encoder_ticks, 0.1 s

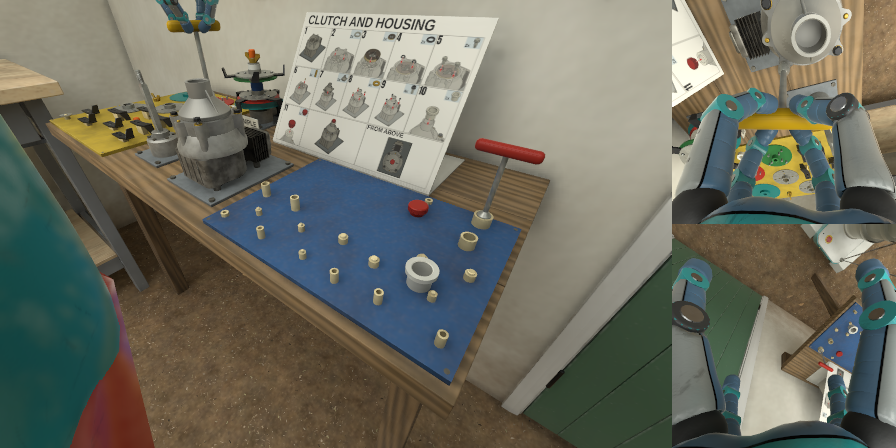R joints 121 70 -78 96 127 -109 -32, 382 -249 1301, 0 0 -100, 0 100 0, 126, tips 0 -73 123, 72 0 123, 0 72 123, -72 0 123. L joints 52 105 -58 82 -74 84 -150, 359 652 1056, 0 1 -100, -79 -62 -1, 18, tips 0 15 122, 16 0 122, 0 -17 122, -16 0 122. Torso joints 483. Base. Head 47 37. Camera 135 63 1090, 54 58 -61, 73 -68 0
3427,2847,1166,3138,3488,807,1680,126,0,-73,123,72,0,123,0,72,123,-72,0,123,2636,3243,1384,2977,1208,3008,342,18,0,15,122,16,0,122,0,-17,122,-16,0,122,483,0,0,2048,2585,2474

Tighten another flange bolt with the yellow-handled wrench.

3427,2847,1166,3138,3488,807,1681,126,0,-73,123,72,0,123,0,72,123,-72,0,123,2635,3242,1385,2977,1207,3008,342,4,-2,-2,112,-1,6,113,-8,4,110,8,6,107,483,0,0,2048,2584,2473
